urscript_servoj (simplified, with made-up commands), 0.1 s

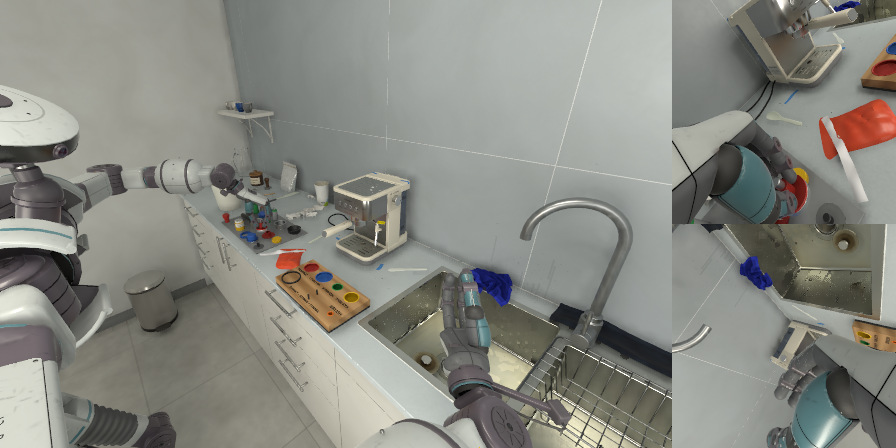R joints 115 91 -111 89 25 54 -117, 682 -590 325, 52 48 70, 47 53 -71, 36, tips 21 30 153, 34 86 155, 9 86 155. L joints 96 72 -79 111 73 -53 18, 693 347 114, -2 2 -100, -91 41 2, 7, tips 22 -44 153, 34 -73 154, 8 -71 154. Torso joints 487. Base. Camera 217 -812 696, 55 71 -45, 77 -63 -5
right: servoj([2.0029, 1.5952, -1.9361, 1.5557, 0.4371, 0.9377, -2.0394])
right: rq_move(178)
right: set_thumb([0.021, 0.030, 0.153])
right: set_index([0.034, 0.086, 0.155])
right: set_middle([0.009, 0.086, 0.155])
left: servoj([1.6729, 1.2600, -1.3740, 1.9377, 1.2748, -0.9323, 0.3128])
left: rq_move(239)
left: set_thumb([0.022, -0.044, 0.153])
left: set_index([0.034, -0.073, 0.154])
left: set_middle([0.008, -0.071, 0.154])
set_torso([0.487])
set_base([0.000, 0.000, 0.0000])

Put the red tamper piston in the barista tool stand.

right: servoj([1.9956, 1.5904, -1.9439, 1.5501, 0.4440, 0.9424, -2.0481])
left: servoj([1.6766, 1.1466, -1.3872, 1.9132, 1.3569, -0.9240, 0.1484])
left: rq_move(255)
left: set_thumb([0.022, -0.053, 0.150])
left: set_index([0.033, -0.068, 0.153])
left: set_middle([0.008, -0.066, 0.152])
set_torso([0.490])
set_base([0.000, 0.000, 0.0003])
